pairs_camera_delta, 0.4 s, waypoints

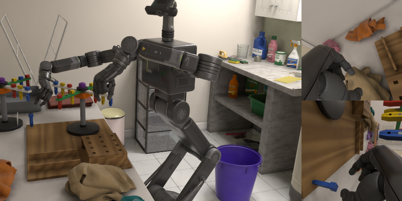R -594 14 1886, -46 83 -32, 78 21 -59, 17, tips 15 24 124, 15 70 125, 6 43 74, -10 40 66, -22 39 59. L -182 -12 1381, -4 95 31, 86 -12 50, 15, tips 15 -26 124, 15 -68 125, 6 -43 74, -10 -40 66, -22 -39 59. Base. Camera 1542, 4 -95 -30

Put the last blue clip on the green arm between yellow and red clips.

R: position x=-31 y=+59 z=-23 rotation rx=+0.6 ry=-5.0 rz=-0.5 grip=+1 thumb thumb_x=+0 thumb_y=+0 thumb_z=+0 index index_x=+0 index_y=+0 index_z=+0 middle middle_x=+0 middle_y=+1 middle_z=+0 ring ring_x=+0 ring_y=+0 ring_z=+0 little little_x=+0 little_y=+0 little_z=+0 | L: position x=+1 y=+0 z=+0 rotation rx=+0.0 ry=+0.0 rz=+0.1 grip=-1 thumb thumb_x=+0 thumb_y=+1 thumb_z=+0 index index_x=+0 index_y=+0 index_z=+0 middle middle_x=+0 middle_y=+0 middle_z=+0 ring ring_x=+0 ring_y=+0 ring_z=+0 little little_x=+0 little_y=+0 little_z=+0 | base forward=+0 left=+0 turn_left=+0.0
